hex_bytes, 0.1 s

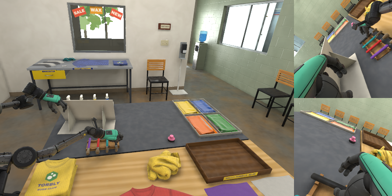R -185 752 956, 18 90 39, 95 -27 19, 36, tips 15 22 124, 24 73 126, 6 72 125, -9 40 66, -22 39 60. L -569 577 1020, 16 97 18, -96 20 -19, 38, tips 15 -20 125, 23 -74 125, 7 -73 125, -10 -40 66, -22 -39 60. Base. Camera 806, 2 41 91, 100 -4 0

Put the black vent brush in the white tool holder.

7F97EB8278008008009FA8008008008008008008008008008008008008008008008008008008008008009A2800800800800800800800800800800800800800800800800800800
